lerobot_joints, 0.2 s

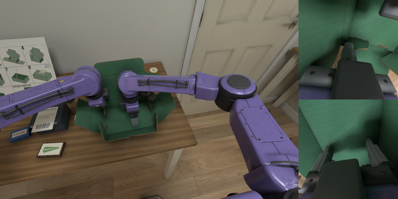R joints 90 19 82 86 -59 -99 7, 511 -23 15, 0 0 -100, 100 -1 0, 84. L joints 96 37 84 102 -77 -93 5, 559 105 79, 35 0 -94, -94 0 -35, 0. Torso joints 656. Base. Camera 123 -16 569, 64 -13 -76, -21 -98 0
{"right_j1.pos": 90.0, "right_j2.pos": 19.4, "right_j3.pos": 82.2, "right_j4.pos": 85.8, "right_j5.pos": -59.0, "right_j6.pos": -98.9, "right_j7.pos": 7.1, "right_grip.pos": 89, "left_j1.pos": 95.7, "left_j2.pos": 36.6, "left_j3.pos": 83.8, "left_j4.pos": 101.7, "left_j5.pos": -77.0, "left_j6.pos": -93.0, "left_j7.pos": 4.9, "left_grip.pos": 0, "t1.pos": 655.7, "forward.pos": 0.0, "left.pos": 0.0, "turn_left.pos": 0.0}

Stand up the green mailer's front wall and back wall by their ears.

{"right_j1.pos": 93.6, "right_j2.pos": 21.1, "right_j3.pos": 84.4, "right_j4.pos": 88.4, "right_j5.pos": -54.0, "right_j6.pos": -103.6, "right_j7.pos": 9.8, "right_grip.pos": 71, "left_j1.pos": 94.3, "left_j2.pos": 36.5, "left_j3.pos": 83.1, "left_j4.pos": 101.7, "left_j5.pos": -78.4, "left_j6.pos": -91.8, "left_j7.pos": 4.8, "left_grip.pos": 0, "t1.pos": 658.9, "forward.pos": 0.0, "left.pos": 0.0, "turn_left.pos": 0.0}
